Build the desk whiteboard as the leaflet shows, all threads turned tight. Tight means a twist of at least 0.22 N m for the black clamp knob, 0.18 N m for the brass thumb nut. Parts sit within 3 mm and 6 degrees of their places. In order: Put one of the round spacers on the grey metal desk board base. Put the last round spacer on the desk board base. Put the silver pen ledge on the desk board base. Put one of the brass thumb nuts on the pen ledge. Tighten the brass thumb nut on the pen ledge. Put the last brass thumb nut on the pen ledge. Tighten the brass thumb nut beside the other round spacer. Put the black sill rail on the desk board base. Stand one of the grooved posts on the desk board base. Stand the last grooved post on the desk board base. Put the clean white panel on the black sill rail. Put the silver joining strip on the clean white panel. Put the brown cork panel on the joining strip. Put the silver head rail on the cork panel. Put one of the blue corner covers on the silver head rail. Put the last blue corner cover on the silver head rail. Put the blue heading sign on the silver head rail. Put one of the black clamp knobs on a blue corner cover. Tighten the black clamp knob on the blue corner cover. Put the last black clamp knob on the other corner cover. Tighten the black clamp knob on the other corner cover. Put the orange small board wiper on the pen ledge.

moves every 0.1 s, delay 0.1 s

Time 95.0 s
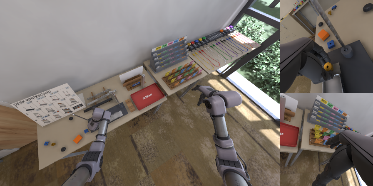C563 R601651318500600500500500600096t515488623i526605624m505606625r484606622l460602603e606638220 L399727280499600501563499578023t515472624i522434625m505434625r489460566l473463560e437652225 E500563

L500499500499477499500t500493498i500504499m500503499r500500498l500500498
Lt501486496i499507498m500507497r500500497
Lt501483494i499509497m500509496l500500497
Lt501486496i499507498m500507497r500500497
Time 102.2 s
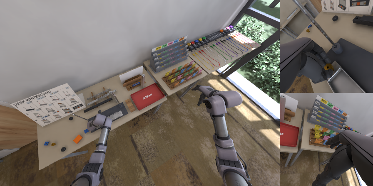C563 R601651318500600500500500600096t515488623i526605624m505606625r484606622l460602603e606638220 L399727280500600500599500514017t515469624i522438625m505437625r488459558l473461553e440655206 E500563

L499501499501555500500t500491498i500502499m500505498r500499499l500499499
L499501499501555500500t499496499i500499500m500502499r500499500l500499500
L499501499501554500500r500500502l500500501
L499501500501551500500t499496499i500501500
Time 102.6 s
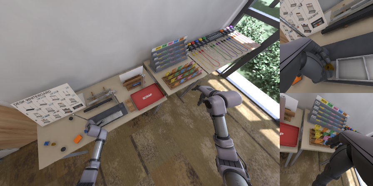C563 R601651318500600500500500600096t515488623i526605624m505606625r484606622l460602603e606638221 L399727280500600499578499438018t516470624i522437625m505437625r488458556l472460551e432653188 E500563

L499500500501532500500t500498500i500501500m500501500r500501500
L499500501501509500500t500499500m500499500r500500498l500500499
L500500501501482500500t500500499i500500499
L500500501500461499500t500500499i500499500m500498500
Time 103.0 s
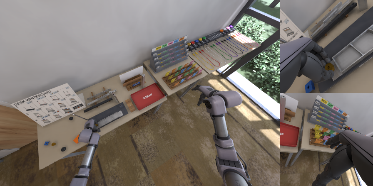C563 R601651318500600500500500600096t515488623i526605624m505606625r484606622l460602603e606638221 L399727280499600500541500409020t516472624i522437625m505437625r488458557l472461552e424651183 E500563

L500501501500450500500i500498500m500498500
L499500501500446501500t500502500i500497500m500497500
L500500501500446501500t500504500i500497500m500496500
L500500501500445501500m500497500
